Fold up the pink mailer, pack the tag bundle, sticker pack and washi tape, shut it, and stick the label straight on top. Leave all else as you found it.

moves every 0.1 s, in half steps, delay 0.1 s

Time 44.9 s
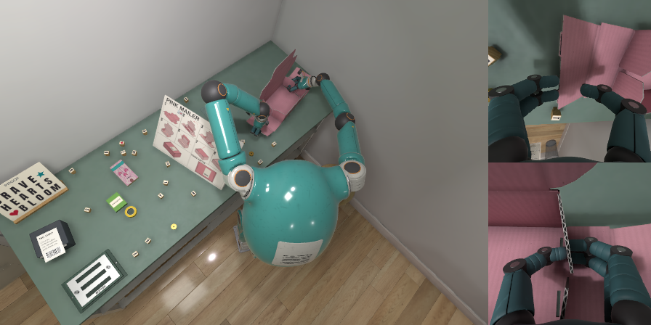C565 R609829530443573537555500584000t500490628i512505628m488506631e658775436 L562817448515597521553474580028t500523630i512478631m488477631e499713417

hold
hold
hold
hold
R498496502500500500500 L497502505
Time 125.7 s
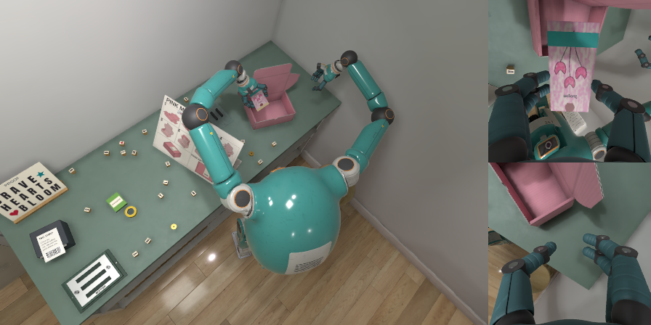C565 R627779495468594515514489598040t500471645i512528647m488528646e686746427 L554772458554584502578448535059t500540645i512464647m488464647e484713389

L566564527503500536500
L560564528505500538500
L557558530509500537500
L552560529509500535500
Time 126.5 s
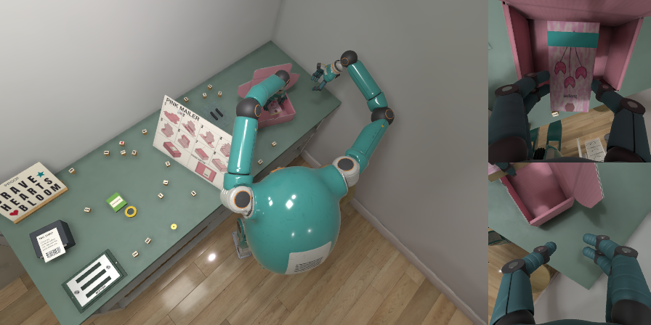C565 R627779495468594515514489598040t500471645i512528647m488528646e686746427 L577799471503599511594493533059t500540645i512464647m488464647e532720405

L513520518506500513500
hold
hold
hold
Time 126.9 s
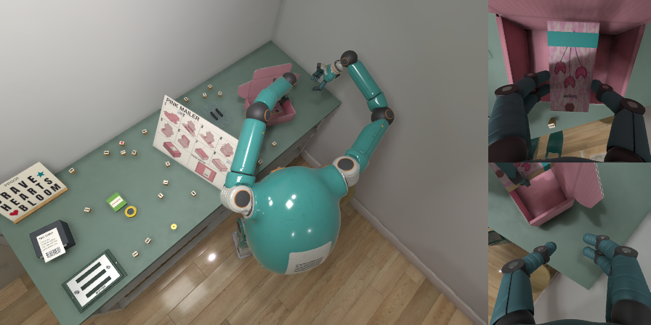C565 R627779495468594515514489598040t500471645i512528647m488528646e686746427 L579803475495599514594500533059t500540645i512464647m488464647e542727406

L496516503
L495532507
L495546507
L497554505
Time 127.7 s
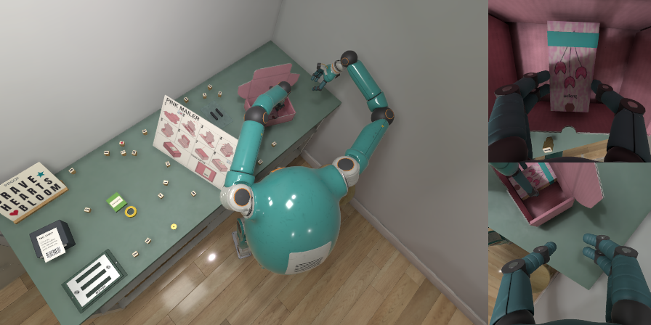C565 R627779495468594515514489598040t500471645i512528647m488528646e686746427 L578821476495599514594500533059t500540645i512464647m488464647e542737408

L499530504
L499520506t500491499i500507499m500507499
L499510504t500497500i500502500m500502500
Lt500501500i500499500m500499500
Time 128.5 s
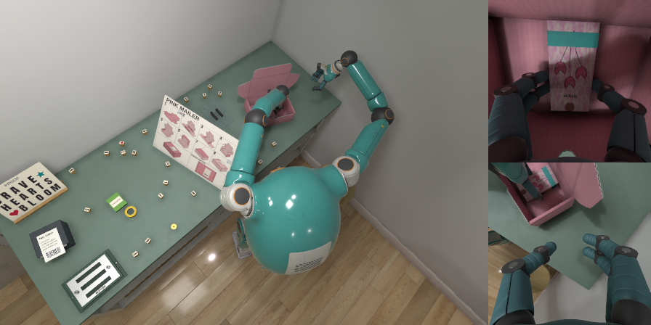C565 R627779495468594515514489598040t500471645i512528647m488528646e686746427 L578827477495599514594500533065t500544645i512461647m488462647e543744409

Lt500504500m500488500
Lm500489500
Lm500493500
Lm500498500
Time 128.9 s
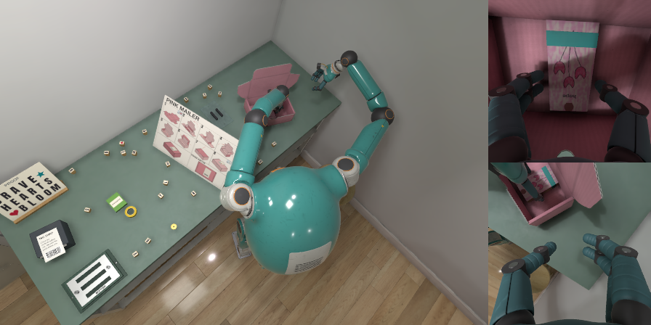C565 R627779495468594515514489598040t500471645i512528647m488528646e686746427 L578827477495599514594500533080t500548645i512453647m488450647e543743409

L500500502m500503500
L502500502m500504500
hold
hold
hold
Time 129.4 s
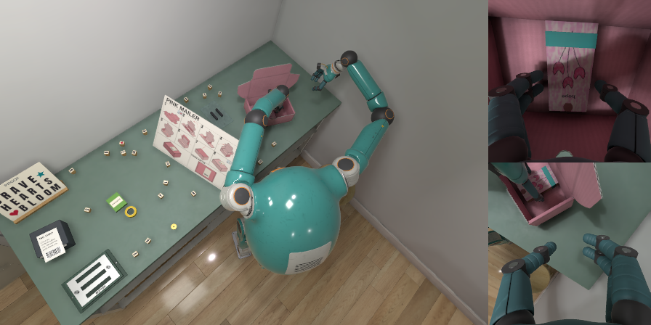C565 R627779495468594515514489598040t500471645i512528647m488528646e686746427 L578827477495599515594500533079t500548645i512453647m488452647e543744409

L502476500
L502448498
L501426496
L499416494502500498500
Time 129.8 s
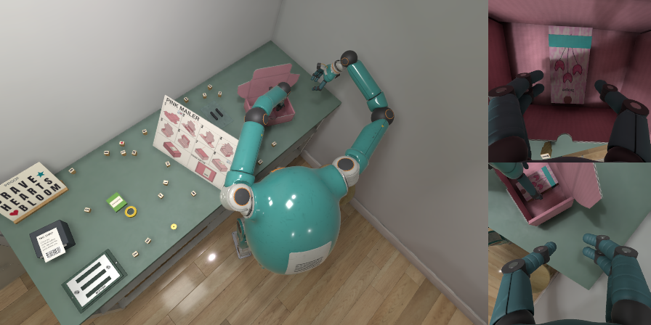C565 R627779495468594515514489598040t500471645i512528647m488528646e686746427 L578820477495599515594500533078t500548645i512453647m488452647e543740409

L492408489506500487500
L485404480513500476500
L476402473516500470500
L468404470516500468500
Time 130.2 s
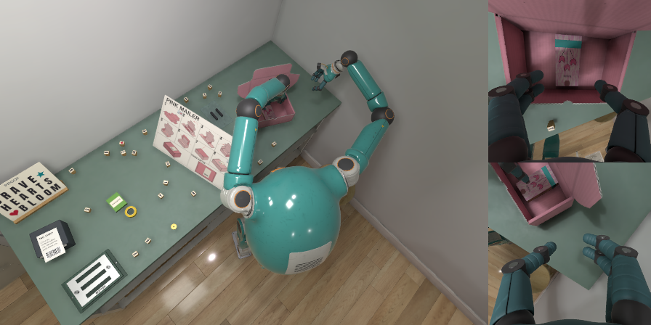C565 R627779495468594515514489598040t500471645i512528647m488528646e686746427 L576799474507597522593486533078t500548645i512453647m488452647e532721405

L459404469517500465500
L455408466517500465500t500503500i500498500m500499500
L449412465516500468500e390456435
L443414466514500468500t500502500i500498500e389472431
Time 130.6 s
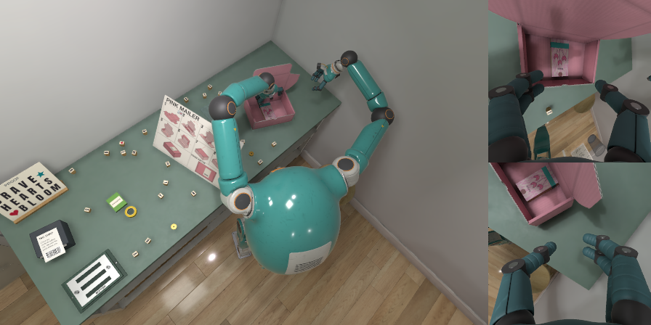C565 R627779495468594515514489598040t500471645i512528647m488528646e686746427 L568778467531588535586458529080t500549646i512452647m488452647e507704393

L437418466514500468500m500499500
L431422465514500468500
L427428466512500470500
L421430467510500470500
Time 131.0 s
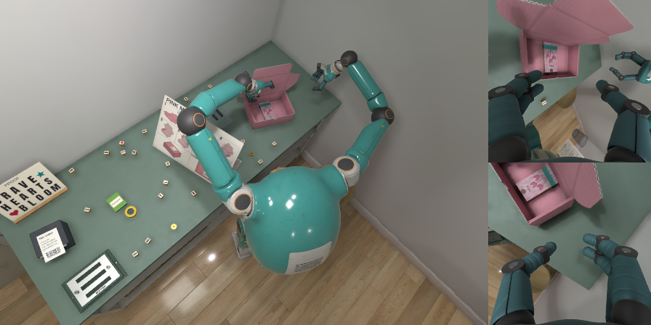C565 R627779495468594515514489598040t500471645i512528647m488528646e686746427 L554759460551574544573436523082t500550646i512451647m488451647e482701377

L416438465508500473500
L412442464508500473500
L410450462509500475500e434546420
L406456461507500477500
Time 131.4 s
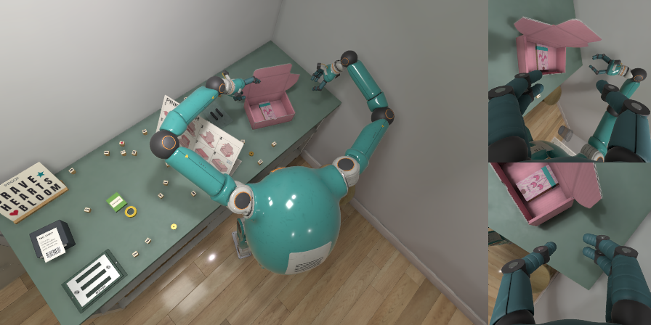C565 R627779495468594515514489598040t500471645i512528647m488528646e686746427 L535745452565558550558420518082t500550646i512451647m488451647e462711360

L404464461505500481500
L402470463504500483500
L402478461502500484500
L401484459500500486500
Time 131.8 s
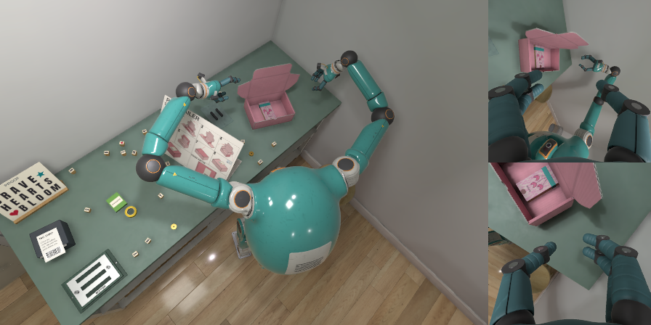C565 R627779495468594515514489598040t500471645i512528647m488528646e686746427 L514737443572546552545412515082t500550646i512451647m488451647e451721343

L399492457499502490500
L397498456497500492500
L403506457495500495500
L403512455494500497500
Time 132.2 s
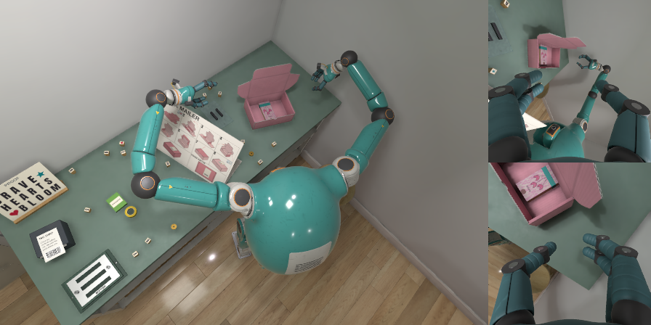C565 R627779495468594515514489598040t500471645i512528647m488528646e686746427 L491736433575541552538409516082t500550646i512451647m488451647e448727331

L403518455492500499500
L405524453492500501500
L407530452491500505500
L411534452489498508500
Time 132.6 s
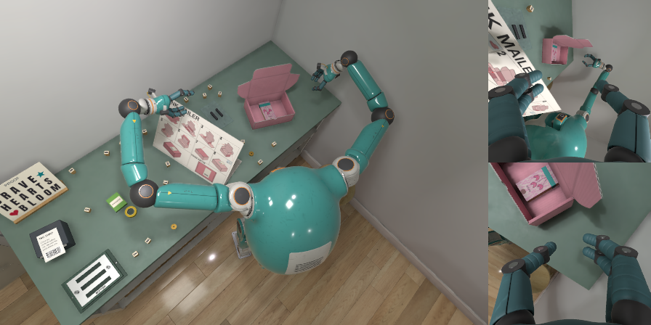C565 R627779495468594515514489598040t500471645i512528647m488528646e686746427 L470740423576543549538410521082t500550646i512451647m488451647e447730324

L413538452489498508500
L414542449487498510500
L418548449486498512500
L420550447486498514500
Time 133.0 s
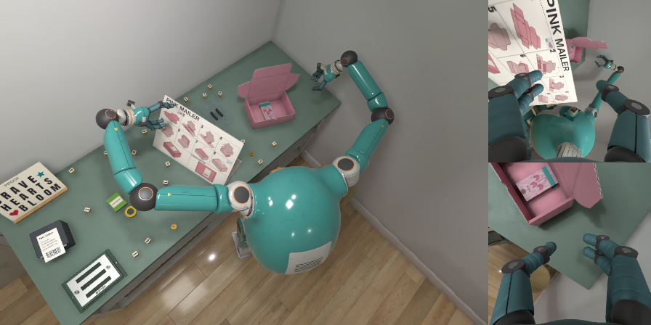C565 R627779495468594515514489598040t500471645i512528647m488528646e686746427 L450749412571552546543415529082t500550646i512451647m488451647e447732322

L424552448486498516500
L428556445486498518500
L432560445486496518500
L433562443485496520500
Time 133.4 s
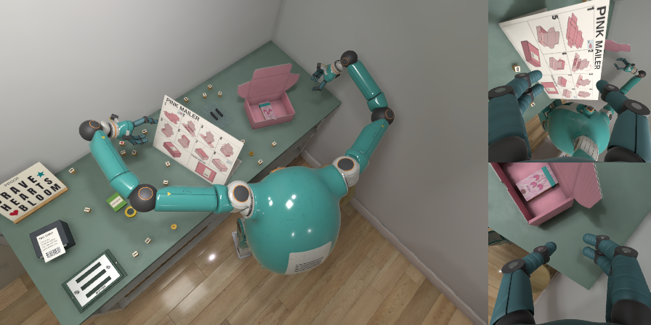C565 R627779495468594515514489598040t500471645i512528647m488528646e686746427 L433762399564565542552424538082t500550646i512451647m488451647e447732321

L435564442483496523500
L439566442485496522500
L443566441485496522500
L447568437483494525500e500508474
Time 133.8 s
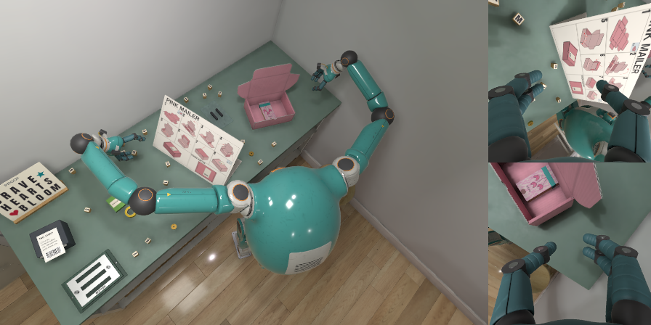C565 R627779495468594515514489598040t500471645i512528647m488528646e686746427 L419777386551579535562438548082t500550646i512451647m488451647e447733319

L451570436483494527500e505514463
L455572438486494528500e506514459
L456572433484492529500e510508456
L460572431484492529500
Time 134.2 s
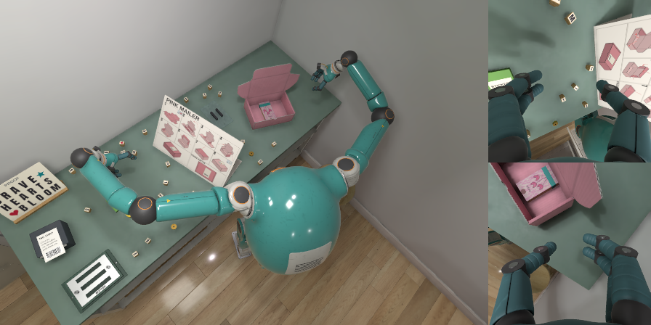C565 R627779495468594515514489598040t500471645i512528647m488528646e686746427 L408793372532591527570458558082t500550646i512451647m488451647e448736312

L466570430486492530500
L470570427486492532500
L475568425486490532500
L481564422486490532500
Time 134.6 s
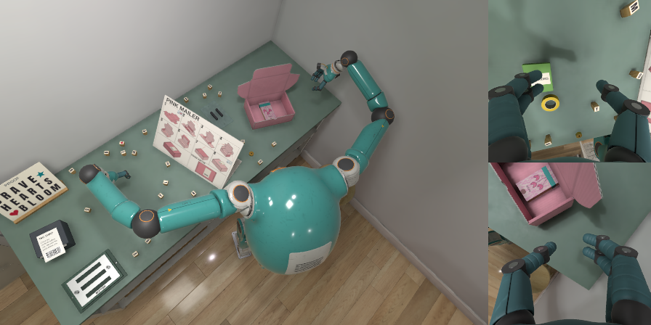C565 R627779495468594515514489598040t500471645i512528647m488528646e686746427 L399809356509598518573482566082t500550646i512451647m488451647e451737301

L490546429490490528500e529502446
L498526442495492521500
L500512468497494510500
L501502490499498504500
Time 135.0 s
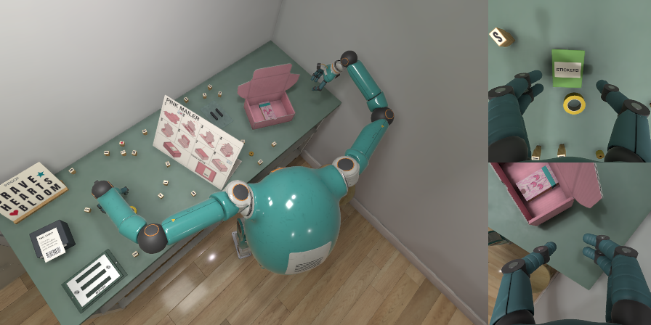C565 R627779495468594515514489598040t500471645i512528647m488528646e686747427 L397818341489599512570499572082t500550646i512451647m488451647e457737289

hold
hold
L495514507
L489528512500500498500
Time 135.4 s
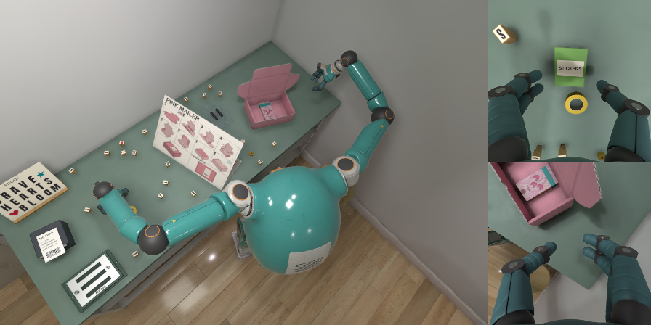C565 R627779495468594515514489598040t500471645i512528647m488528646e686746427 L397818341488599511569500572082t500550646i512451647m488451647e458736288

L491534509
L497534505
L500530500
L500528500
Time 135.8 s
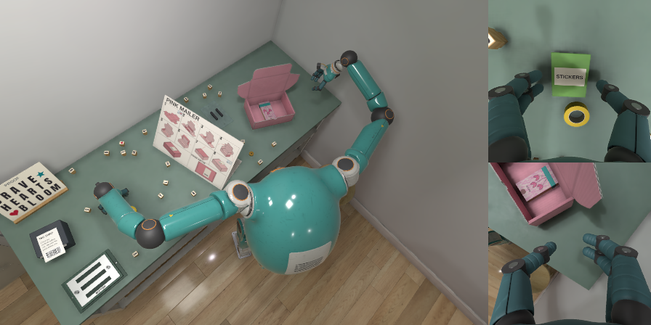C565 R627779495468594515514489598040t500471645i512528647m488528646e686746427 L396826343489599511570500572082t500550646i512451647m488451647e455737293

L500516500
L500504500
hold
Lt500495500i500504500m500504500
Li500505500m500505500
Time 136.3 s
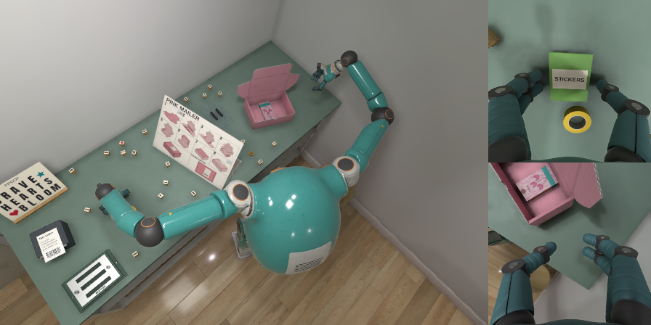C565 R627779495468594515514489598040t500471645i512528647m488528646e686746427 L396828343489599511570500572082t500550646i512451647m488451647e454737294

Lm500505500
Lt500498500i500505500m500505500
Li500505500m500505500
Lt500498500i500505500m500505500
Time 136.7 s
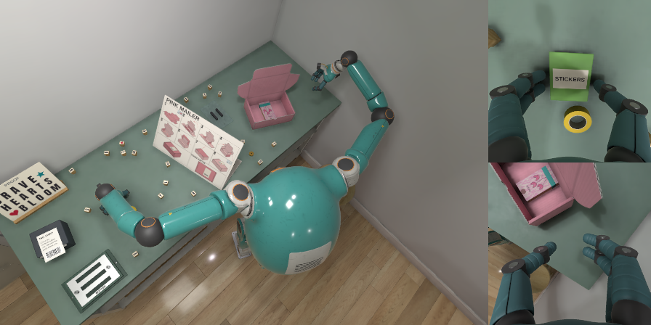C565 R627779495468594515514489598040t500471645i512528647m488528646e686746427 L396828343489599511570500572073t500546646i512457647m488454646e454737294

Lt500497500i500505500m500505500
Lt500495500i500505500m500505500
Lt500495500i500505500m500505500
Lt500495500i500505500m500505500
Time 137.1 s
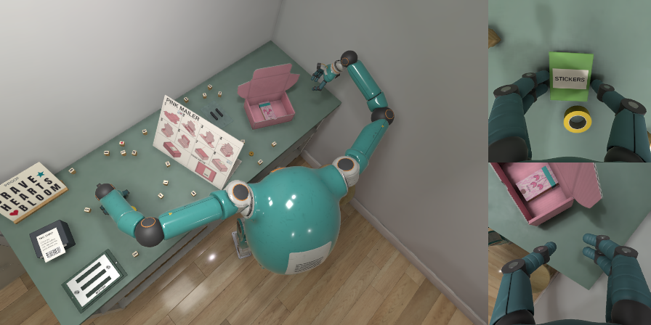C565 R627779495468594515514489598040t500471645i512528647m488528646e686746427 L396828343489599511570500572064t500542646i512462647m488458646e454737294

Lt500495500i500505500m500505501
Lt500501500i500501500m500505501
Lt500501500
Lm500505500
Lm500505500
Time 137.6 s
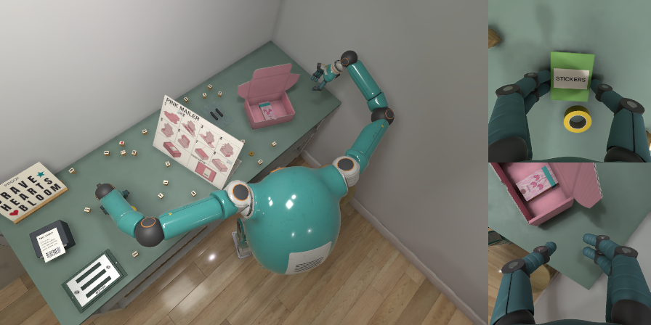C565 R627779495468594515514489598040t500471645i512528647m488528646e686746427 L396828343489599511570500572060t500541646i512464647m488463647e454737294

Lm500505500
Lm500505500
Lm500505500
Lm500505500
Lm500501500
Lt500495499i500504499m500503499
Lt500490499i500507499m500507499
Lt500488498i500509498m500509498
Lm500509499
Lt500489499i500510499m500510499
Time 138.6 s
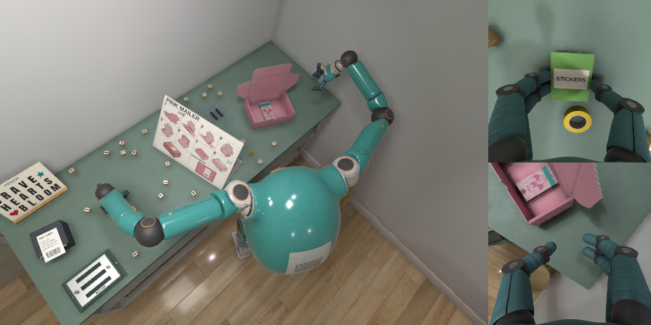C565 R627779495468594515514489598040t500471645i512528647m488528646e686746427 L396828343489599511570500572055t500538645i512466646m488466646e454737294

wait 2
L500482500t500489498
L500464500e508502483
L498452502504502497500e509504481
L499450506509504493500
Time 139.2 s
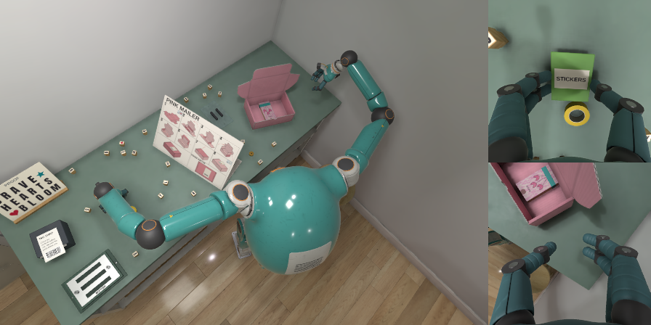C565 R627779495468594515514489598040t500471645i512528647m488528646e686746427 L396823343489599511570499572055t500539645i512466647m488466647e455737292

L498454514518504483500
L498454527525504476500
L499454538525506474500
L502452546524506472500
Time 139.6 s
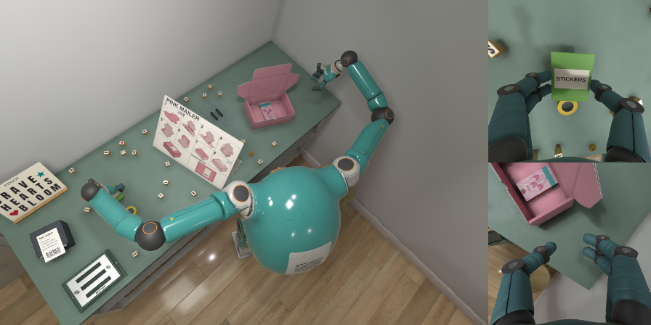C565 R627779495468594515514489598040t500471645i512528647m488528646e686746427 L396812347503597526571480568055t500539645i512466647m488466647e455739292

L508446555524506472500
L512440561522506473500
L518436568520506471500
L523434576520506471500
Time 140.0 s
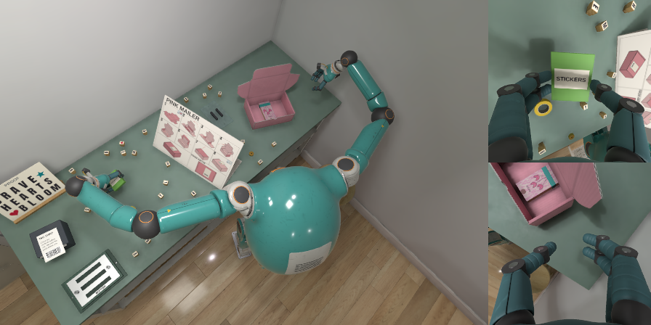C565 R627779495468594515514489598040t500471645i512528647m488528646e686746427 L398799360525587542567453558055t500539645i512466647m488466647e451739301

L527432577517508473500
L533432578513508476500
L537434578509508479500
L541438577507508481500
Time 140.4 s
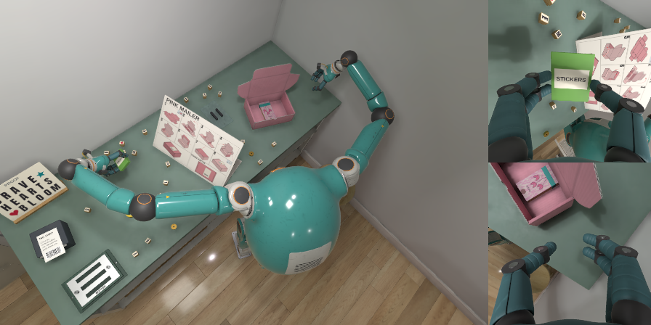C565 R627779495468594515514489598040t500471645i512528647m488528646e686746427 L406784378544576549559435548055t500539645i512466647m488466647e447736314

L545440577505508481500
L549440576504508483500
L553442575500508486500
L555444573498508488500
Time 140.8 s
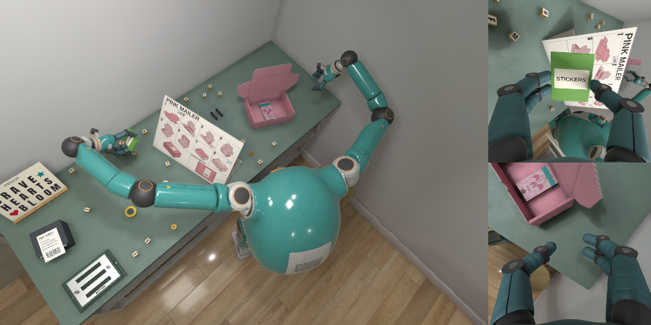C565 R627779495468594515514489598040t500471645i512528647m488528646e686746427 L416770395556567548552426542055t500539645i512466647m488466647e446733325

L561446574499508490500
L562450572499508490500
L566450570497510492500
L570452569495510495500
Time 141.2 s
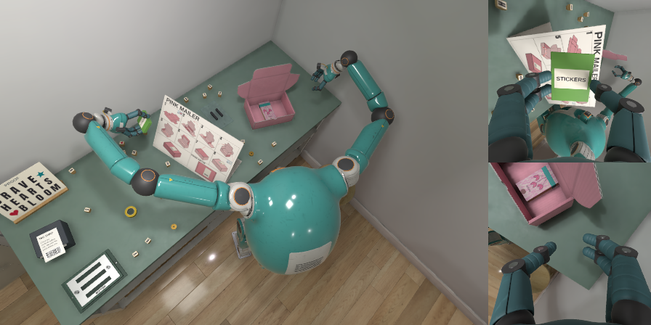C565 R627779495468594515514489598040t500471645i512528647m488528646e686746427 L430758411564564543549423541055t500539645i512466647m488466647e447730334

L574454568494510497500
L576458568494508497500
L578462564492508499500e519474548
L583464563492510501500e523470551
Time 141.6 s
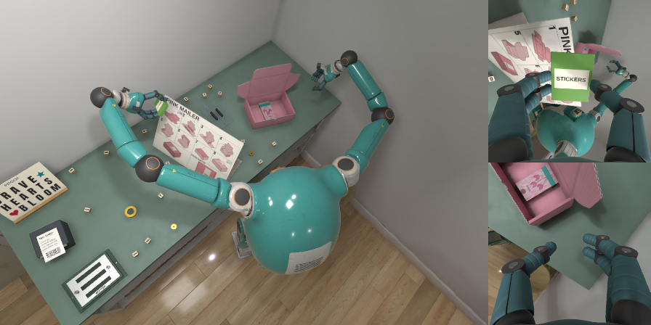C565 R627779495468594515514489598040t500471645i512528647m488528646e686746427 L447748426568564535551424541055t500539645i512466647m488466647e450726344

L587466561492510501500e525472551
L589470558490508503500e528474553
L591474556491508505500e531474552
L594478554491508507500e534476556
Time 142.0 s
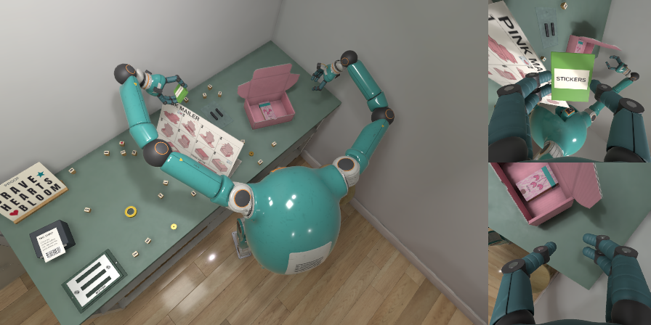C565 R627779495468594515514489598040t500471645i512528647m488528646e686746427 L466741438569568525556429543055t500539645i512466647m488466647e455719356

L596482551493508509500e537474551
L598488549493508509500e544472553
L599492545491508511500e548476552
L601496541492508513500e549480550
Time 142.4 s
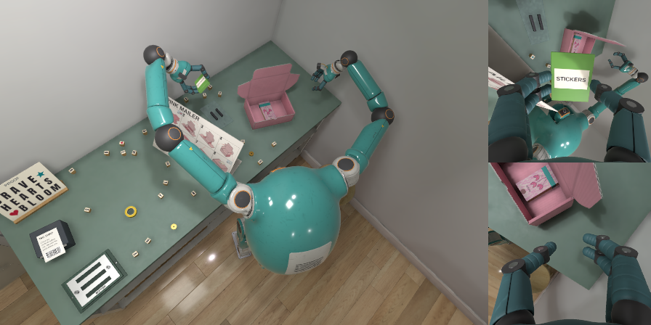C565 R627779495468594515514489598040t500471645i512528647m488528646e686746427 L488738449565574515563436543055t500539645i512466647m488466647e464713368

L604500538492508513500e556480551
L604506536494508515500e559480548
L604514534494506517500
L605516530497506519500
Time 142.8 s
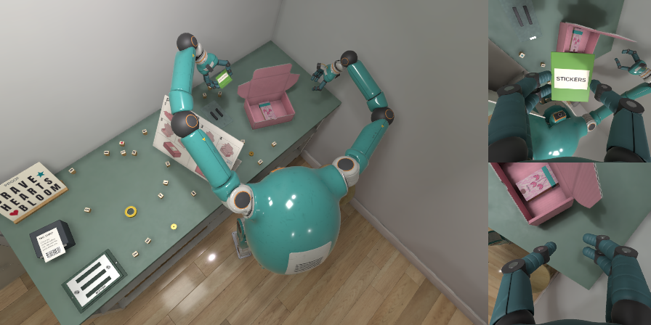C565 R627779495468594515514489598040t500471645i512528647m488528646e686746427 L511739458557582507573446543055t500539645i512466647m488466647e477709379

L605522526497506519500
L604530524497506519500
L602536522499506520500e576490538
L600540520501506522500e579490529
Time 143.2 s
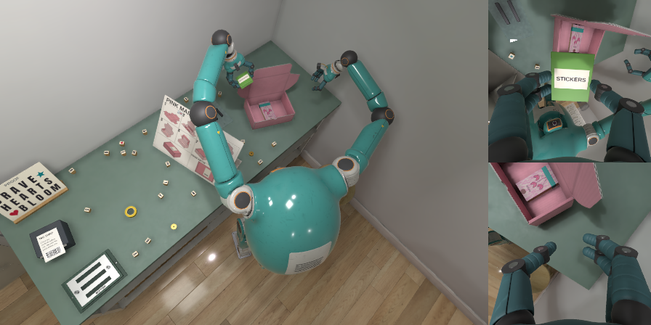C565 R627779495468594515514489598040t500471645i512528647m488528646e686746427 L534745463544590502582459540055t500539645i512466647m488466647e491707389

L599548517501504522500
L597556513503504522500
L588562512505504522500
L586566510505504523500
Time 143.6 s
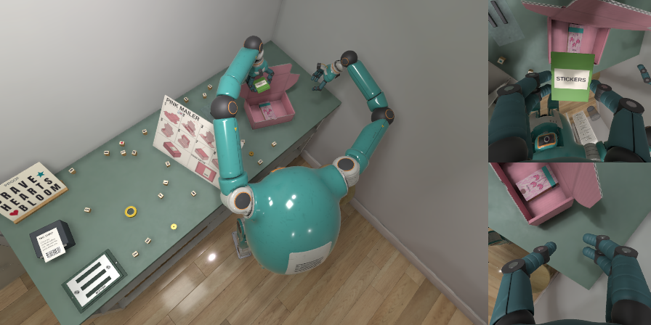C565 R627779495468594515514489598040t500471645i512528647m488528646e686746427 L555757467528596502589473537055t500539645i512466647m488466647e509706396

L580574509507502523500
L572582510507502523500
L562590510509502521500e577526518
L552596513511502521500
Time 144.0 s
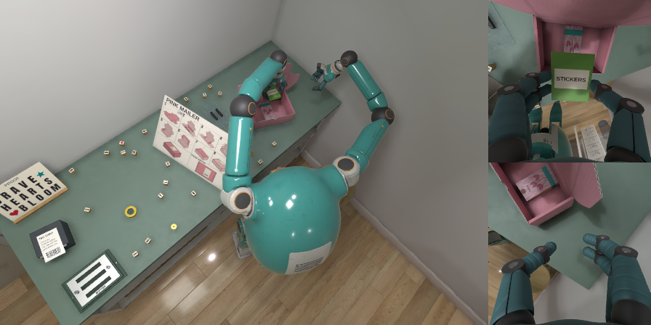C565 R627779495468594515514489598040t500471645i512528647m488528646e686746427 L572774469510599506593488534055t500539645i512466647m488466647e526711400

L536596515511502519500
L523600517510502515500
L505584520508500511500
L496566517505500507500
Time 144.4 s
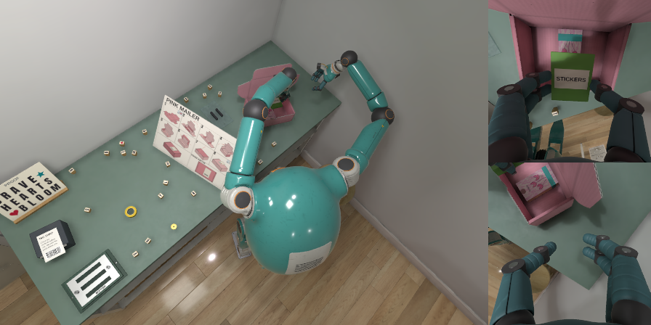C565 R627779495468594515514489598040t500471645i512528647m488528646e686746427 L579796472497599513595498532055t500539645i512466647m488466647e539720404

L495534509
L498510502
hold
hold
L497516506
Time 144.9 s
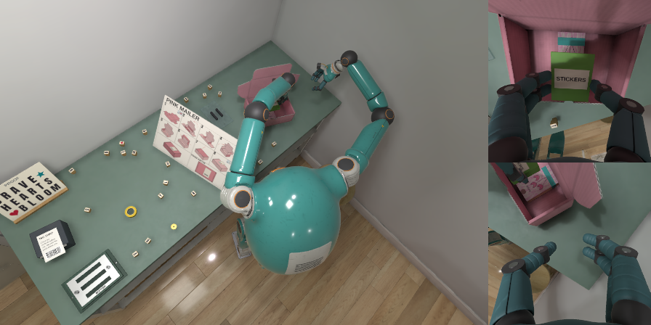C565 R627779495468594515514489598040t500471645i512528647m488528646e686746427 L578802474495599515595500532055t500539645i512466647m488466647e541725406

L494534515
L494554515
L496562513
L497564506
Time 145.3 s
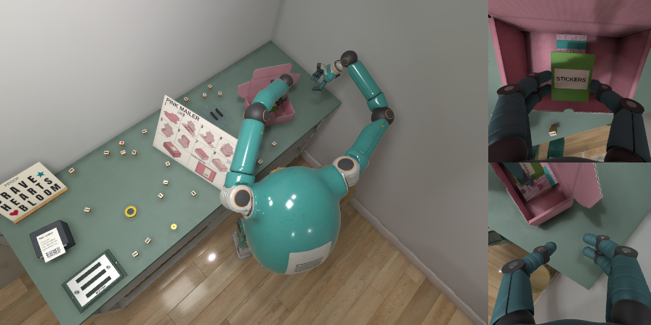C565 R627779495468594515514489598040t500471645i512528647m488528646e686746427 L577809477495599515595500532055t500539645i512466647m488466647e541731407

L500558500
L502544498
L500530500t500491499i500507499m500507499
L500514502t500497500i500502500m500502500
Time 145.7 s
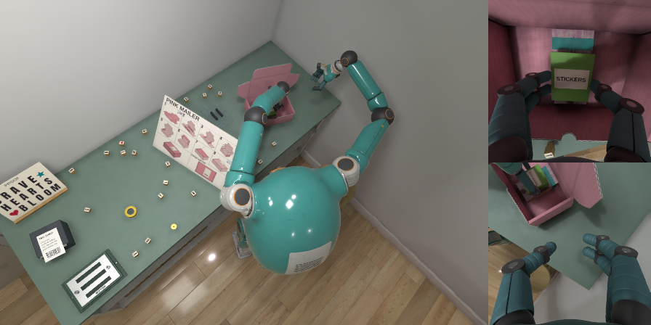C565 R627779495468594515514489598040t500471645i512528647m488528646e686746427 L577822477495599515595500532055t500539645i512466647m488466647e542739409

Lt500501500i500499500m500499500
Lt500502500i500498500m500498500
Lt500503500i500497500m500497500
Lt500504500i500496500m500496500
Lt500508500i500490500m500491500
